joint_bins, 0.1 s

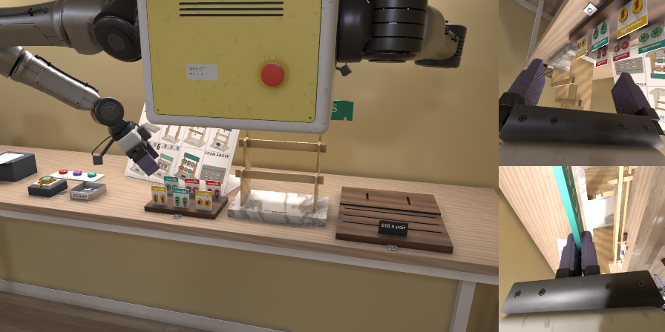R joints 82 27 -86 105 83 -93 -13, 487 -70 297, 0 -1 -100, -100 0 0, 5. L joints 31 93 -80 135 65 -22 -19, 266 324 155, 26 -51 -82, 89 45 0, 94. Torso joints 587. Base. Camera -703 -172 508, 92 21 -32, 23 -97 0

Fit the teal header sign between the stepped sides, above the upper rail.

129 119 129 129 129 126 137 0 128 128 128 128 128 128 128 255 128 128 128 128
